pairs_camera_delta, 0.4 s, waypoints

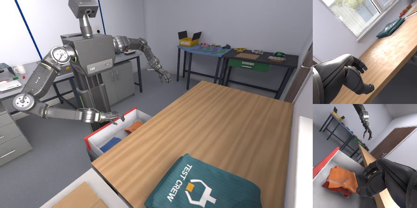R -242 111 956, 38 64 67, 75 -64 18, 33, tips 12 16 105, 18 62 106, 3 62 106, -11 63 102, -23 64 92. L 69 -168 1164, 27 93 26, -58 -6 81, 40, tips 12 -13 104, 18 -66 105, 3 -65 105, -11 -66 102, -23 -67 92. Base. Camera 1412, -3 -84 -54

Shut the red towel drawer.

R: position x=-76 y=-59 z=+16 rotation rx=+2.8 ry=+26.8 rz=+10.9 grip=+1 thumb thumb_x=+0 thumb_y=+0 thumb_z=+0 index index_x=+0 index_y=+0 index_z=+0 middle middle_x=+0 middle_y=+0 middle_z=+0 ring ring_x=+0 ring_y=+0 ring_z=+0 | L: position x=+0 y=+0 z=+0 grip=-1 thumb thumb_x=+0 thumb_y=+0 thumb_z=+0 index index_x=+0 index_y=+0 index_z=+0 middle middle_x=+0 middle_y=+0 middle_z=+0 ring ring_x=+0 ring_y=+0 ring_z=+0 little little_x=+0 little_y=+0 little_z=+0 | base forward=+0 left=+0 turn_left=+0.0
